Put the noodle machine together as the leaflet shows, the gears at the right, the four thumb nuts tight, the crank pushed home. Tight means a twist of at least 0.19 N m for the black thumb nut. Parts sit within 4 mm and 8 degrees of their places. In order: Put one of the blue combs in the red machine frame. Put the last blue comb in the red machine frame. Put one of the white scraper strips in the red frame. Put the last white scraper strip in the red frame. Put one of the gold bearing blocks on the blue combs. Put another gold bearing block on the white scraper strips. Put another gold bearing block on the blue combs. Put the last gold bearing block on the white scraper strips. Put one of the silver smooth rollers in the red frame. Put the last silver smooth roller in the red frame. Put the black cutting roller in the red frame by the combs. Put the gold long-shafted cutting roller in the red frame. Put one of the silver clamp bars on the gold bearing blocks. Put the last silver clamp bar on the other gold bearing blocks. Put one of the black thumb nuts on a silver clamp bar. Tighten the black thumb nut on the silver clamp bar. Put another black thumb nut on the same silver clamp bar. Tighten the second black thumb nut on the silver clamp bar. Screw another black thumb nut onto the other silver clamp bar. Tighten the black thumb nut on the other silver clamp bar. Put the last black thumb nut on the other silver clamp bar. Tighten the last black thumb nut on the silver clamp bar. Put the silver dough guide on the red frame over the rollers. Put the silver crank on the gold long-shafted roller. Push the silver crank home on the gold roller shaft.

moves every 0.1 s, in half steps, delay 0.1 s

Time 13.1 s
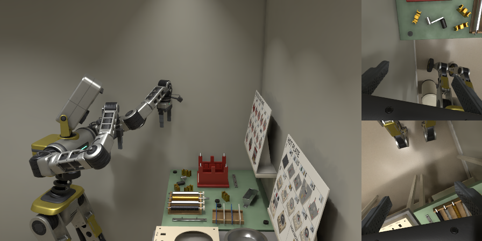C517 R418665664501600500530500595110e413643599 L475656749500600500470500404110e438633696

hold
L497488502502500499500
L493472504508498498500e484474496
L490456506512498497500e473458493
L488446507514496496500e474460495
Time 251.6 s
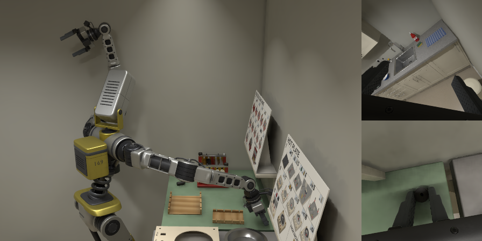C517 R594736624544590500500500400023e503663607 L350547738410542489527575561110e407596750

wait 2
R500492500
R496484500
R481472500500498500500
R466458497500496500500
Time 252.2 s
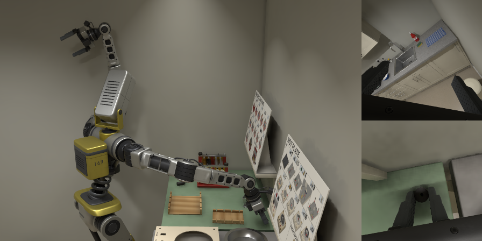C517 R593734624544590500500500400023e503663606 L350547738410542489527575561110e407596750

R443446499500496500500
R424440506500494500500
R421438524500492500500
R429440545498490501500
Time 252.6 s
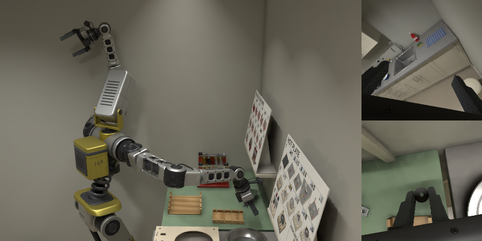C517 R579721625545589502504500400023e492663594 L350547738410542489527575561110e407596750

R446446573498488501500
R462452596501484502500
R473458610501482502500
R480464617501480502500
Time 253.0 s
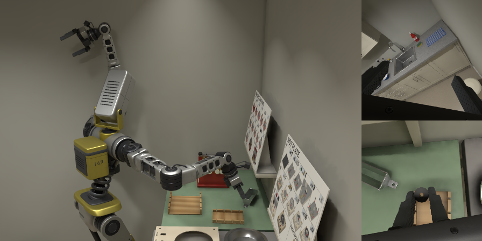C517 R569709642545589506514499401023e488664591 L350547738410542489527575561110e407596750

R481470619499480503500
R484470620501480502500e549474554
R486474620500480500500e551470561
R488478619500480500500e548466567
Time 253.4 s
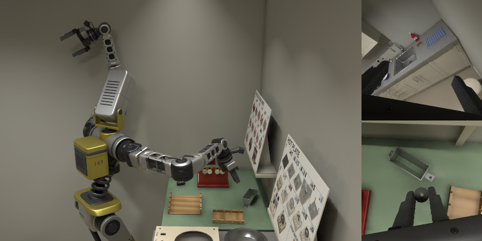C517 R565702669543590512529499404023e499659601 L350547738410542489527575561110e408596750

R489486621501480502500
R492488622503482501500
R492492622502482499500
R493490624500482500500
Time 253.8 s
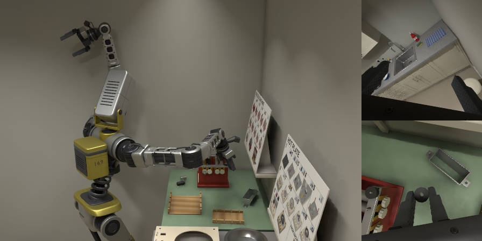C517 R563699696540590519543500410023e509652618 L350547738410542489527575561110e407596750

R492490622500482500500
R492490622502482499500
R492490622502482499500e512484605
R492492622500482500500
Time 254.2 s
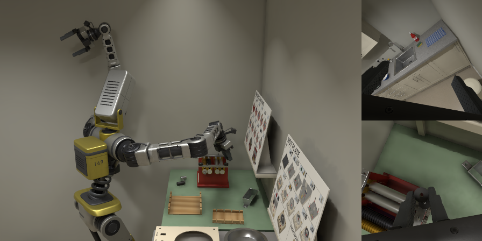C517 R561697723536590524555500416023e516649639 L350547738410542489527575561110e407596750

R493492619502482499500
R492496610502484499500
R495502587502488499500
R498508562500490500500
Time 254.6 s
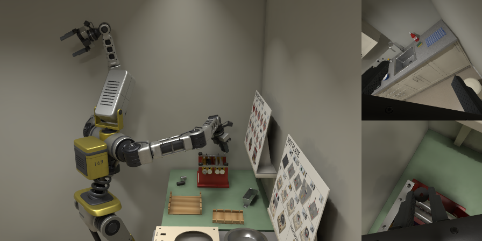C517 R560696749533590528565500424023e515648663 L350547738410542489527575561110e407596750

R500512535
R501510513502498499500
R501506502
hold
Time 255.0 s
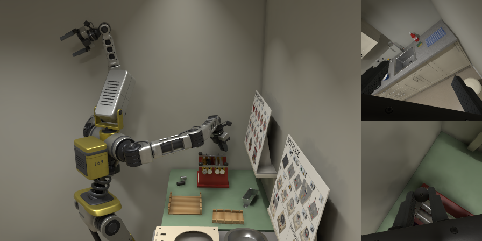C517 R559698755532590530568500427023e514650673 L350547738410542489527575561110e407596750

hold
hold
R500502500
R502504499
R502506499
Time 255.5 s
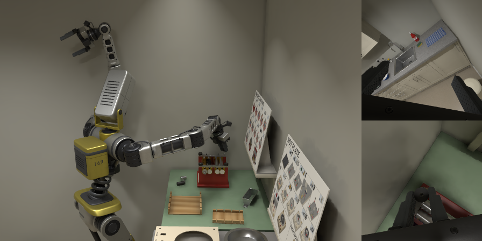C517 R559699755532590530568500427023e514651672 L350547738410542489527575561110e407596750

R500510500
R500512500
R500512500
R500512500
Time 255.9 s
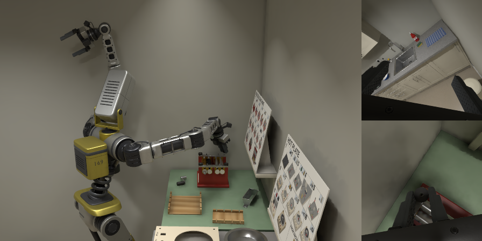C517 R560701755532590530568500427023e514652672 L350547738410542489527575561110e407596750

R500512500
R500514500
R500516500
R501502502
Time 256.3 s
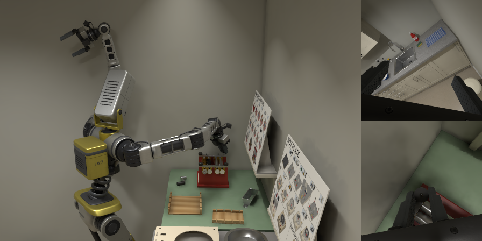C517 R560701755533589531568501427023e514652672 L350547738410542489527575561110e407596750

hold
hold
hold
hold
hold
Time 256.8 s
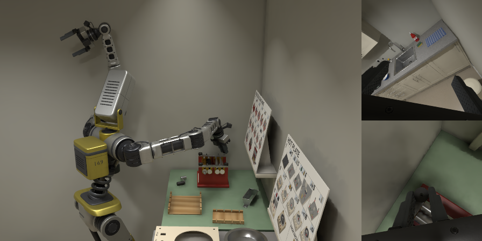C517 R560701756532590530568500427023e514652673 L350547738410542489527575561110e407596750

R499506498
R501508497
R498508497
hold
R497508499
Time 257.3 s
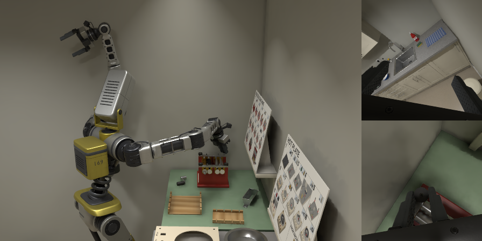C517 R560701755532589531568501427023e514652672 L350547738410542489527575561110e407596750

R497508502
R500504504
R504498502
hold
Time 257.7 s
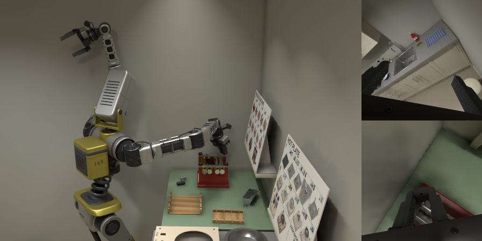C517 R559703756532590530568500427023e514652673 L350547738410542489527575561110e407596750

R504498500
hold
R505498497
R503498498
R502500499
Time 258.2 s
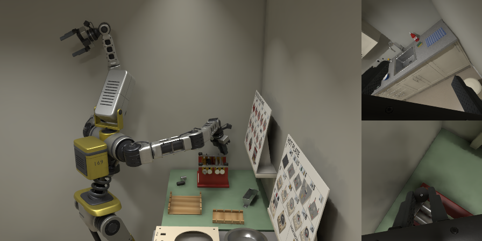C517 R559703756531590530568501427023e514653673 L350547738410542489527575561110e407596750

hold
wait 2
R500504500
R499506498498500501500
R496508498
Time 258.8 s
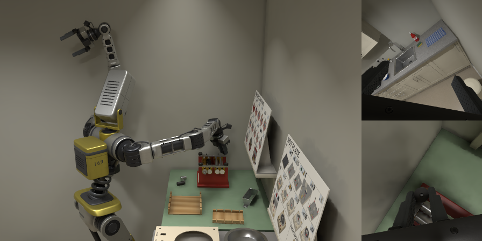C517 R559703756532590530568500427023e514653672 L350547738410542489527575561110e407596750

hold
hold
hold
R499502498498500501514
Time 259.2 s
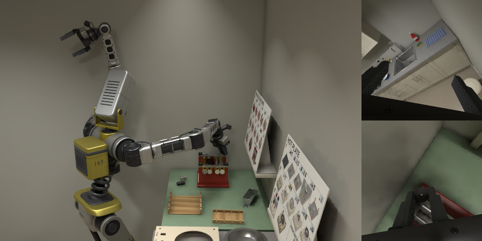C517 R559704756532590530568500427023e514653672 L350547738410542489527575561110e407596750

R499502498498500501506
hold
hold
R498498501500494500500
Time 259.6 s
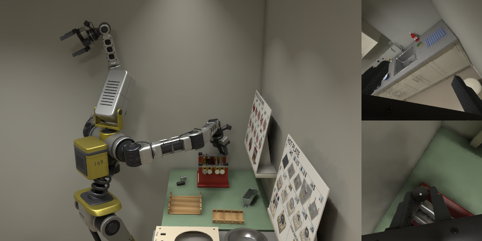C517 R559704755531590529568500427029e514653673 L350547738410542489527575561110e407596750

R500498500502482499500
R502500499502474499500
R500502500500468500500
R500502500500464500500
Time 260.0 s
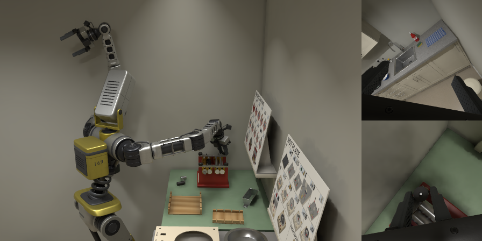C517 R559704755528590533576500435029e515654671 L350547738410542489527575561110e407596750

R500500500500464500500
R502498499500466500500
R500500500500468500500
R498502508500478500500
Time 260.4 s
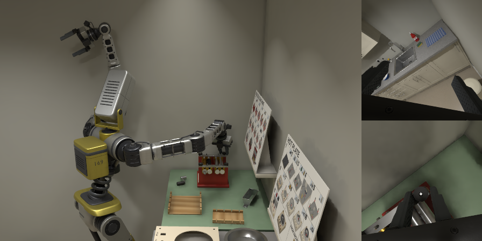C517 R559704755518590539591500458029e515656670 L350547738410542489527575561110e407596750

R496502521
R492500510
R487498478
R489498462
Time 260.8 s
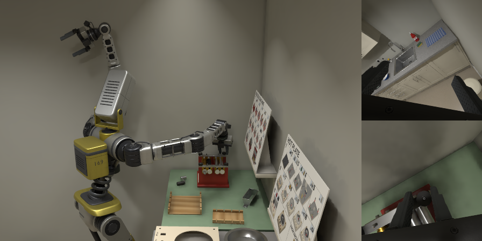C517 R559704757515590540594500467030e514657672 L350547738410542489527575561110e407596750

R507498473
R522500501500500500500
R522502533
R515502540
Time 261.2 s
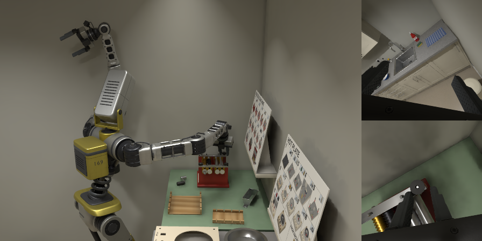C517 R559704753514590541595500468030e516657668 L350547738410542489527575561110e407596750

R498502524
R482502497
R478500467
R488498461
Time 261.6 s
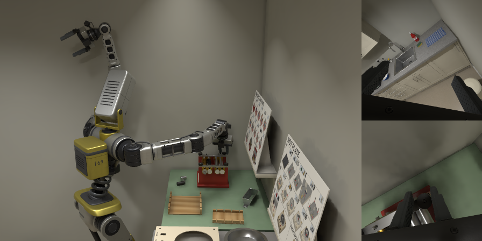C517 R559704758515590540594499467030e514657673 L350547738410542489527575561110e407596750

R506498475
R520500502
R522502533
R515500540
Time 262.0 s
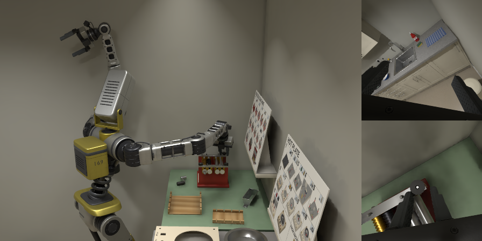C517 R559704753514590541595500467030e516657668 L350547738410542489527575561110e407596750

R498502524
R482502497
R478500467
R488498461
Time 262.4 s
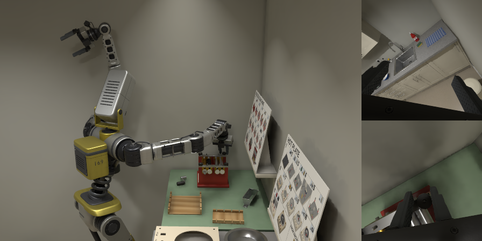C517 R559704758515590540594499467030e514657673 L350547738410542489527575561110e407596750

R508498474
R520498502
R522502533
R513502541
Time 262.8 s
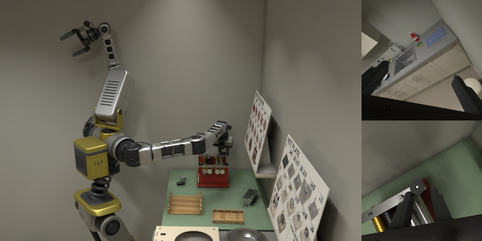C517 R559704753514590541595500467030e516657668 L350547738410542489527575561110e407596750

R498502524
R483502499
R479498469
R488498461
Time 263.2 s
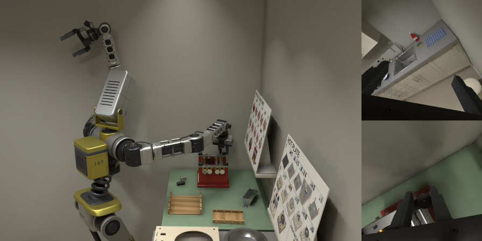C517 R559704758515590540594499467030e514657673 L350547738410542489527575561110e407596750

R507498473
R520500502
R522502533
R515502540
